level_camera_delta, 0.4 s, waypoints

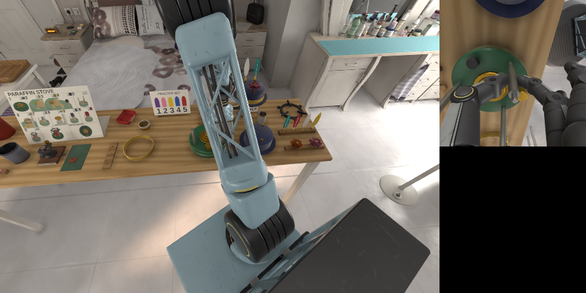R 13 721 659, 2 100 -7, 16 -7 -98, 11, tips 0 -19 175, 30 95 176, 0 15 177, -30 94 176. Base. Camera 871, 0 79 61, 100 0 0

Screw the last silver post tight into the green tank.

R500499499500486500508t500494500i500506497m500506500r500505498
